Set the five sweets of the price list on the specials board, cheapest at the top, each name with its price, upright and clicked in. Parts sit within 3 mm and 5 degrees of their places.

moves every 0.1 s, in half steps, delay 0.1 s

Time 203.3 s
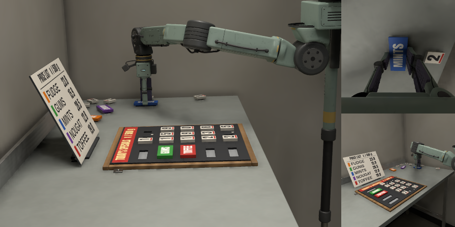C514 R475615790500600500506500600041e525548715

R507464485500504500500
R514466464500508500500
R523468435500516500500
R533474410501522498500
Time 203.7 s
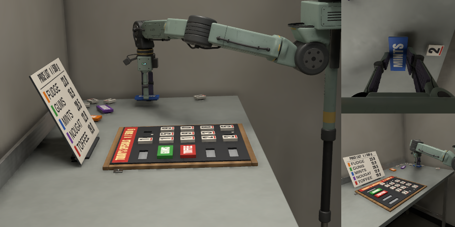C514 R478608785499600500510500599041e526544711

R541480394501528498500
R545486382499530497500
R546492381498530499500
R548496377498532499500
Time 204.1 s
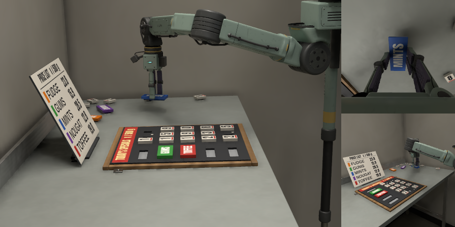C514 R486604762499600500530500595041e531539687

R548498377499532497500
R547500379499532497500
R546502381499532497500e566510398
R548500377499532497500e576510401
